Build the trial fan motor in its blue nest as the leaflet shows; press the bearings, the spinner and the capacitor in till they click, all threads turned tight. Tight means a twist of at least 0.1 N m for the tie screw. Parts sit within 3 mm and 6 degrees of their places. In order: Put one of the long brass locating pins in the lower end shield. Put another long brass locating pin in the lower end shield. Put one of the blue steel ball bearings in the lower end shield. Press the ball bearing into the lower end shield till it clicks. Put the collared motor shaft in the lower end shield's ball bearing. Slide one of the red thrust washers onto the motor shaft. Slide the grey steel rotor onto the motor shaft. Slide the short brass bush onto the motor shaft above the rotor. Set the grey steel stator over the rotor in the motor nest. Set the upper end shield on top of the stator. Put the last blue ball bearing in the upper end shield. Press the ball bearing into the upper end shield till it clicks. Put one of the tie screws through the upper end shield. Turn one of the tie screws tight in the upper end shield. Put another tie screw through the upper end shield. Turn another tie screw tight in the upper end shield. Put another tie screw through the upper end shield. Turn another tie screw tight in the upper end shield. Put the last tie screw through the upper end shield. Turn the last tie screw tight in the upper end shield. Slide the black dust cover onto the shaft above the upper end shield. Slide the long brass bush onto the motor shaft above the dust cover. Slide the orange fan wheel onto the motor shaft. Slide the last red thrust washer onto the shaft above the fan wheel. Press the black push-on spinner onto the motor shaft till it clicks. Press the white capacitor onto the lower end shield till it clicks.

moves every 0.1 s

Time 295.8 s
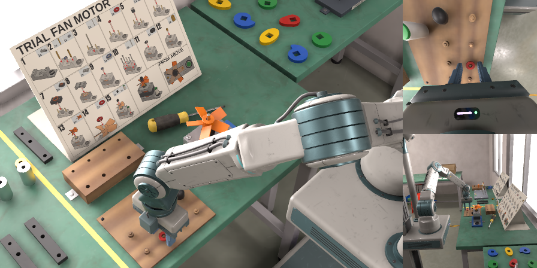C552 R480775394499600501576501436035e547662374

hold
hold
hold
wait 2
R500490501
R501480503
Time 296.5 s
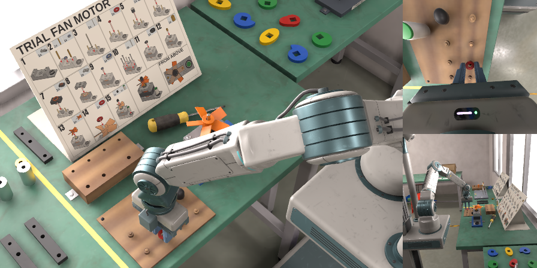C552 R480772394499600500576500435021e547661375

R505469511
R510463520
R514465531
R517470539e515477518
R518473541e514479519
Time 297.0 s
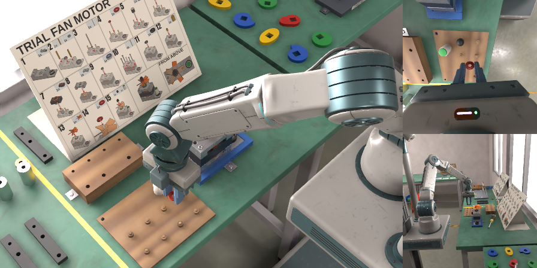C552 R487755409499600500576500435021e555648382

R518473541e514479521
R518473542e514479522
R518473542e515481523
R518473542e515482523
R518473542e515484522
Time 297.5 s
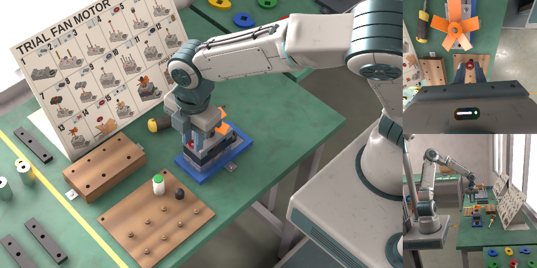C552 R497740432499600500576500435021e563637395

R517477541
R517483539
R513493531
R509502521
R504504510
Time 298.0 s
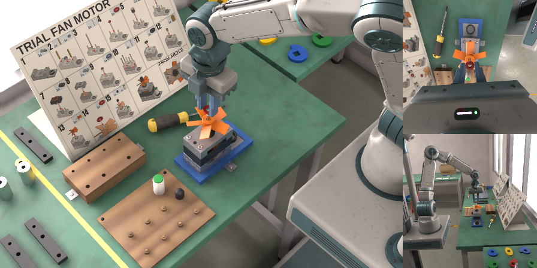C552 R504735448500600500576500435021e567633404

hold
hold
hold
hold
hold
R500499500496499504500
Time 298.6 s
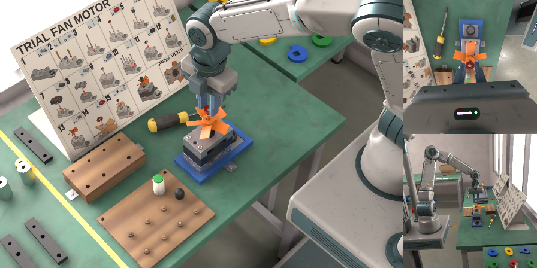C552 R504735448499600499577500436021e567633404

R500499500491499508500
R501499500484500513500
R500499499479500516500
R500498500477500518500
R499496500478500518500
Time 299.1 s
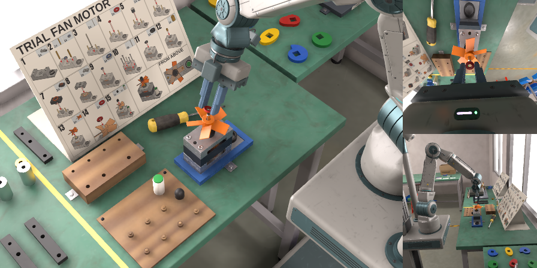C552 R505735448473590467577500436021e572628419

R499496500483500514500
R499497500489500510500
R500499500495500505500
hold
hold
hold
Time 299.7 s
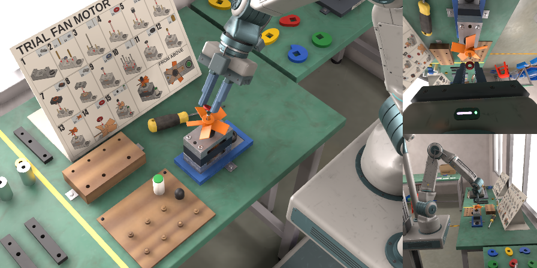C552 R504734448462581456577501436021e571629425

hold
hold
R501501500499500500500
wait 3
R500501499
R500503499e496502496
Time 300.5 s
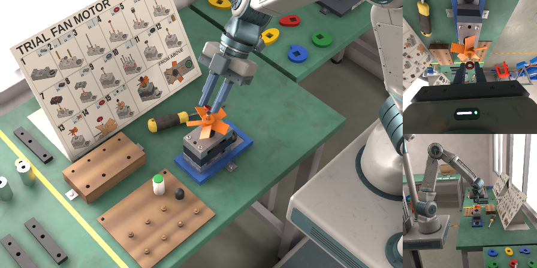C552 R504734448462581455577500436021e571629425

R500505500e494502496
R500506500
R500506500
R500506500
R500506500
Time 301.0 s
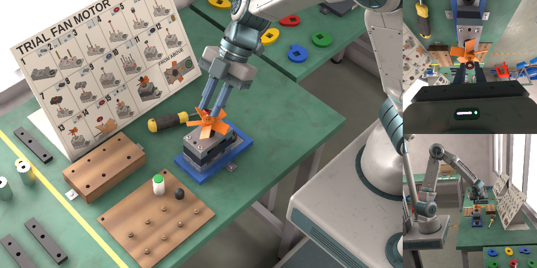C552 R504738448462581455577500436021e567630424

R500506500
R500506500
R499506500
R499505500
R500500500
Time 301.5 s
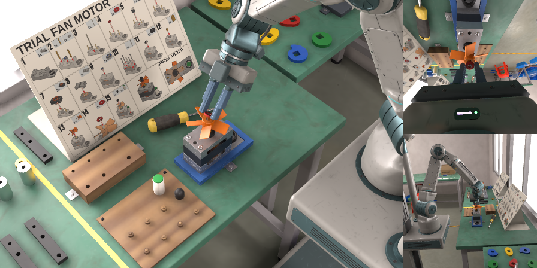C552 R505740448462580454577500436021e565631424

hold
hold
R499500500
hold
hold
R499495499
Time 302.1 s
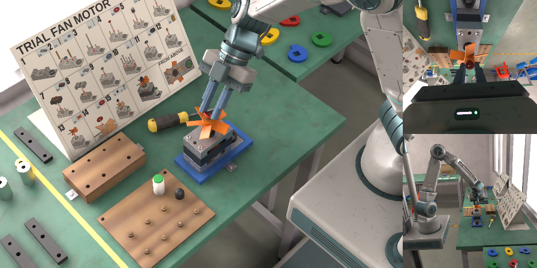C552 R505740448462581455577500436021e566631424

R499491499501501500500
R499491499504500498500
R500497500507500495500
R500500500509500492500
R500500500512500490500
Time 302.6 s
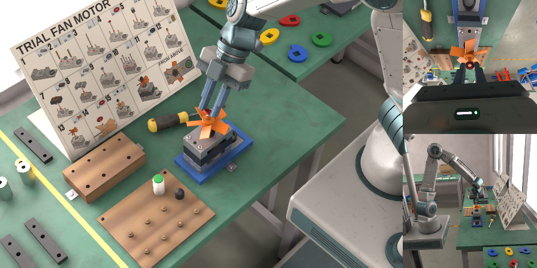C552 R505737447468587462577500436021e571629422

R500499500513500489500
R500499500513500489500
R500499501514500489500
R500499500514500489500e494505477
R500499499513500490500
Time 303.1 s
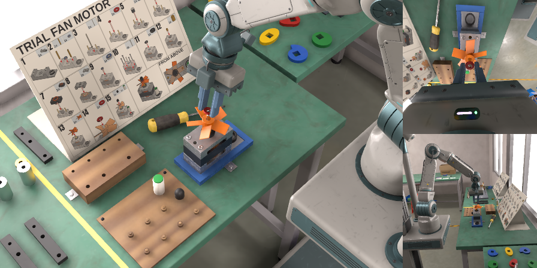C552 R505736448488598486577500436021e571630413

R499499500512500491500
R500498501509500493500
R501499500506500495500
hold
R500500501
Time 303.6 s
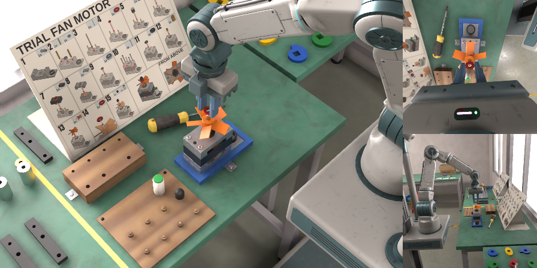C552 R504736447499600500577501436021e568632405

hold
R500500500
hold
R500502500
R500505500500500499500
R500506500
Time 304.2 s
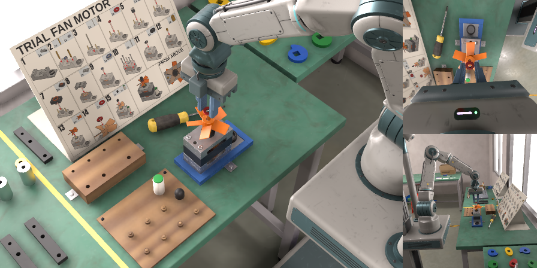C552 R504737448499600500577500436021e567633405

R500506500
R500506500
R500506500
R500505500
R499506500
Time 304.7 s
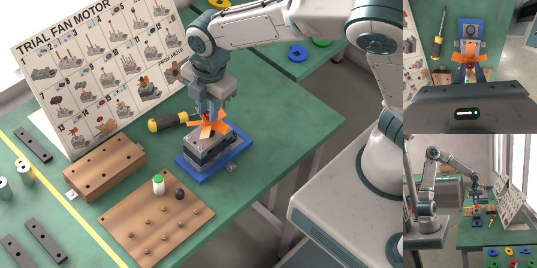C552 R504740448500600500577500436021e565634404

R499506500
R499506500
R499505500
R499503500
hold
R500500500
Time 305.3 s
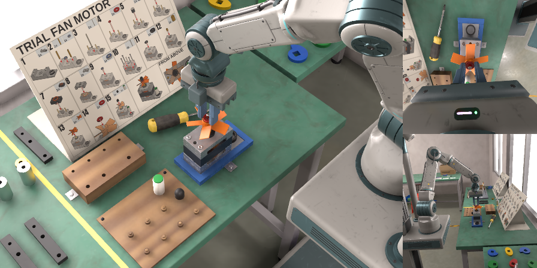C552 R504742448500600500577500436021e563635404

hold
hold
hold
hold
hold
R499500500500500500510
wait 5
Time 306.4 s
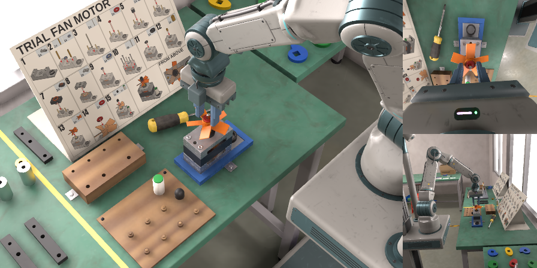C552 R504742448500600500577500436031e563635404

R500492499
R498483496500501500500
R493476486500503500500
R487476477500505500500
R484489470500508500500
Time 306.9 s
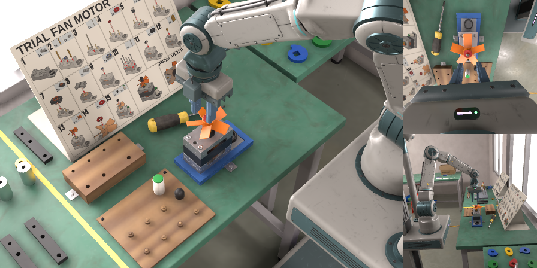C552 R501733442500600500574500433031e568633402

R483506469500510500500
R484523470500509500500
R486535473500507500500
R488542477500506500500
R489543480500505501500
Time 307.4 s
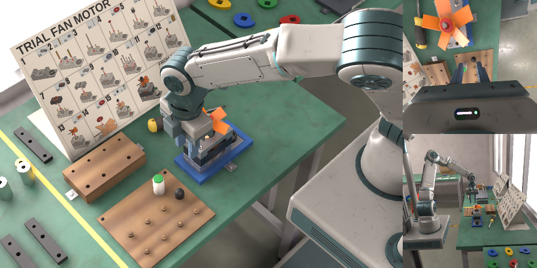C552 R493746427500600500563500422031e559641392

R490542482500505501500e477523483
R492539485500504500500e479523485
R494531489e484518491
R496520493499501501500e490511495
R499509497499501501500e495504498
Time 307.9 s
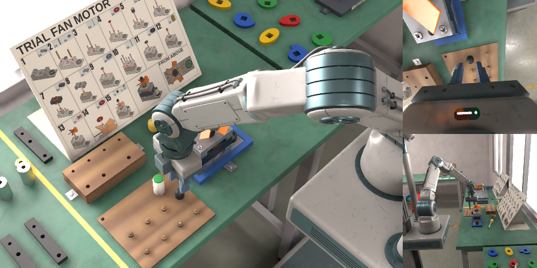C552 R488765420500600500558500419031e549652385

hold
hold
hold
R500500500
R500501500
R500507501
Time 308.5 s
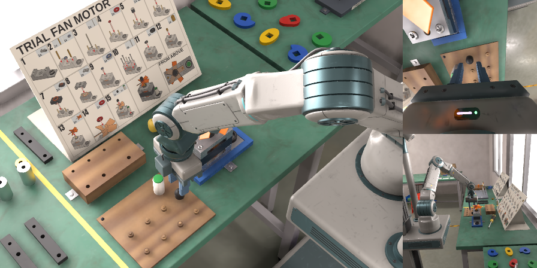C552 R488766419499600500558500418031e548652385

R500514501
R500519501
R500519500
R501514500
R500507500
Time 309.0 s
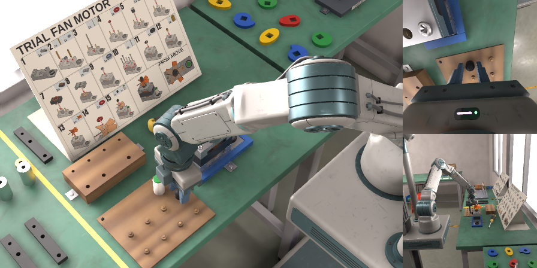C552 R488775420499600500558500418031e544656385

R500502500
hold
R500500500500500500469
hold
hold
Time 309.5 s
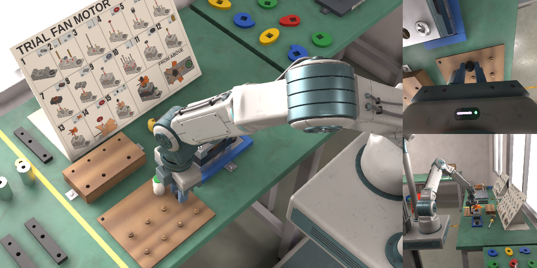C552 R488775420499600500558500418021e543656385

hold
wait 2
R501492500
R501482501
R502470503
R503461506
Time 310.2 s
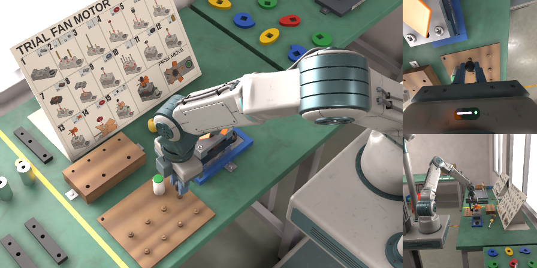C552 R489765420499600500558500418021e547652386

R506456510
R508456514
R510457519e523480510
R513460523
R516465528
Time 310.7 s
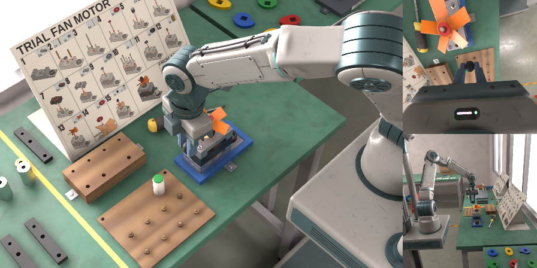C552 R494742430499600500558500418021e560640392

R517471532
R518480535
R519489535
R515496528
R510500518
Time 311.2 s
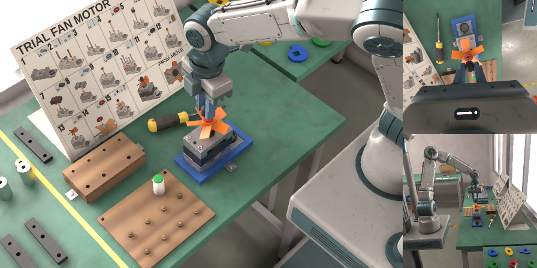C552 R504735447499600499557500418021e567633402

R505501508
hold
R500500501
hold
hold
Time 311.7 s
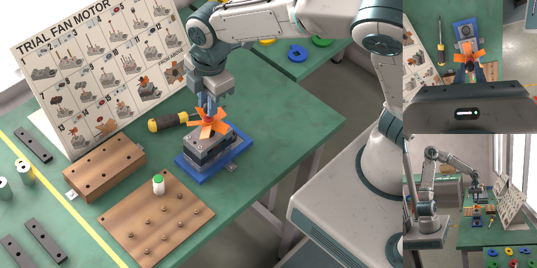C552 R504735448499600500558500418021e567633403

R500502499500500501500
R500505499499500502500
R499506500
R499505500499500501500
R500505499
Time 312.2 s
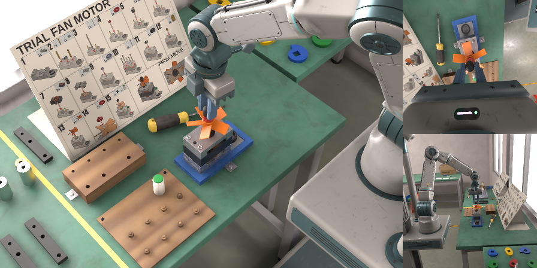C552 R504738448497600499558500418021e566633403

R500506500
R500506500
R500506500
R499506500
hold
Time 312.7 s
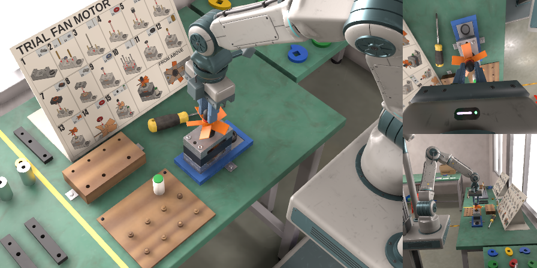C552 R504740448498600499557500418021e564634403

hold
hold
R499504500
R499506500
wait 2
R499503500500500500510
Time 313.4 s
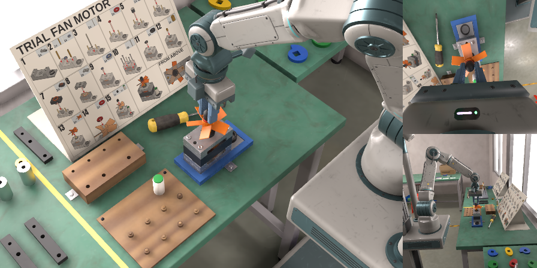C552 R504741448498600498558500418021e564634403

R499500500
hold
hold
hold
hold
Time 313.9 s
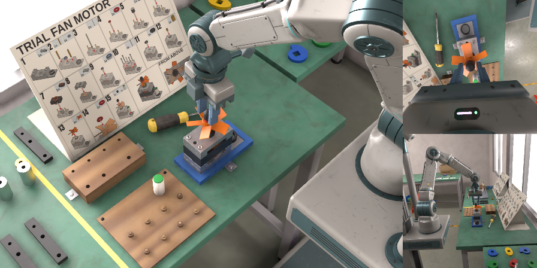C552 R504741448498600498558500418031e564634403

R500490500
R500479499
R499471498501497499500e514495497
R496471496503495496500e508498493
R488489488506492494500e491508485
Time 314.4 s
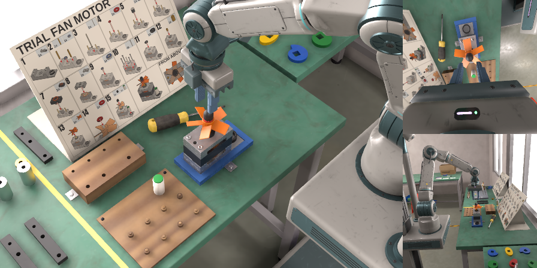C552 R503729446501600501562501421031e569632402

R480512481507489492500
R474528476508486491500
R472534475510485491507
R473535475511485492500
R472534475510485492500
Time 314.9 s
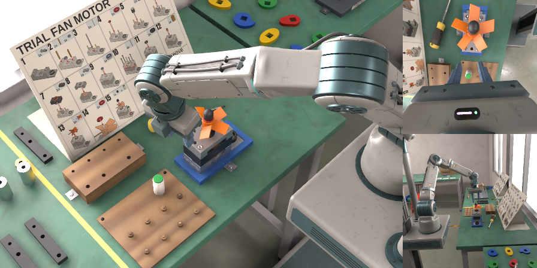C552 R488744433515597521580501441038e553647387

R472533476510485493500
R474531478510486494500
R480524482508490496500
R487516489506493498500
R493508495
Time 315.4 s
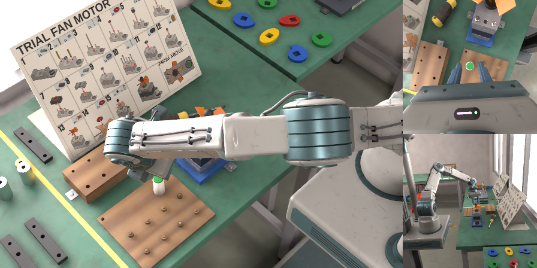C552 R477757424518591539591500458038e542665376

hold
hold
hold
hold
hold
R500507500
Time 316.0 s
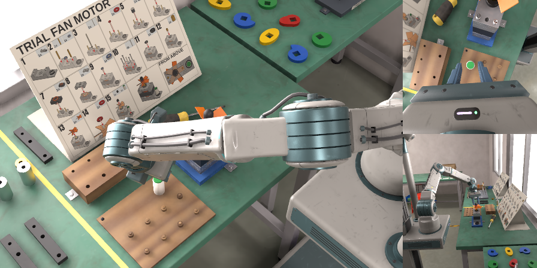C552 R477758424517591538591501458038e542666376

R500515500
R500520500
R500520500500499500500
R501515501
R501508501
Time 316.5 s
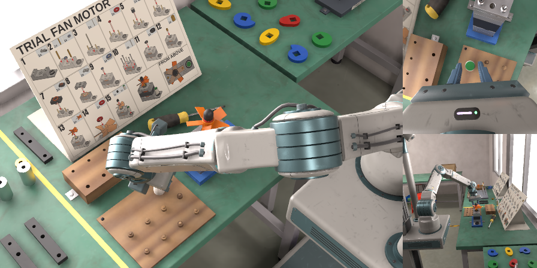C552 R477767424517591539591501458038e539670375

R500503500
hold
hold
R501500500500500500462
hold
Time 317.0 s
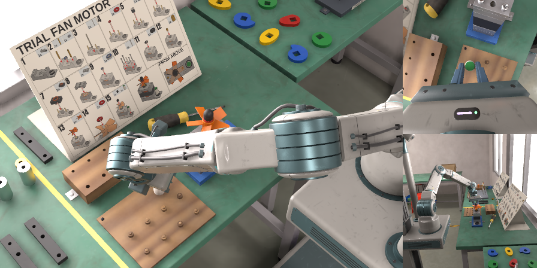C552 R477767424517591539591501458023e539671375

hold
hold
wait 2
R500490501
R501478501500499500500
R504465504500493500500
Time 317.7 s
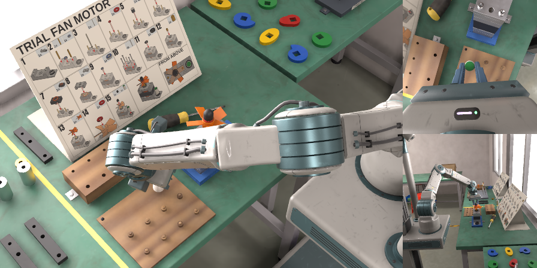C552 R477763424517591539591501459023e540668375

R507456508500486500500e524469504
R511452513500479500500
R515452517500473500500
R518454521500469500500
R520456523501467500500
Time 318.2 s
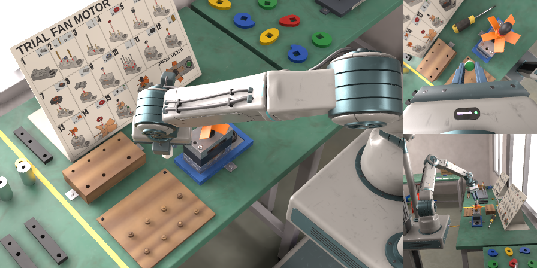C552 R484738432499591542600501500023e559645383

R523459524501465500500
R525463525501465500500
R525470526500467500500
R524476524500470500500e550475564
R524481523501472499500
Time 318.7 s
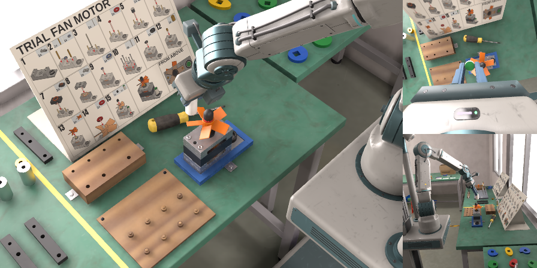C552 R497720445474590534580501560023e589625412

R524487522501474499500e545493584
R523490523500475500500e544503578
R525490524500474500500e548510565
R529492525501472500500e551517562
R528498524500472500500e547524561
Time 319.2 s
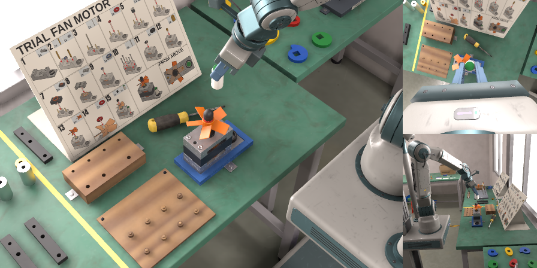C552 R511715457461590517540500592023e615627452

R523504520500474500500e537528556
R517510514500477500500e526528547
R512516510500480500500e516525538
R509529506501481499500e505521532
R504542502501481500500e493519530
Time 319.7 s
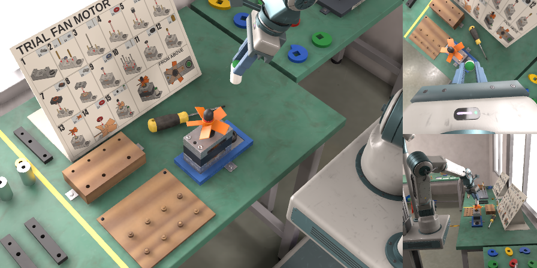C552 R520723464457590499498500600023e628641477

R500550498500481500500e483518530
R497553495500482500500e475518529
R495552494500482500500e470519528
R495551493500482500500e468522528
R496542494500485500500e473521524
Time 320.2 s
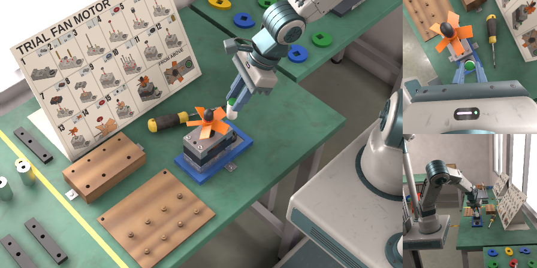C552 R519751462460590484463500593023e614653493

R497530496500490500500e480517517
R499516498501494500500
R500506499
hold
hold
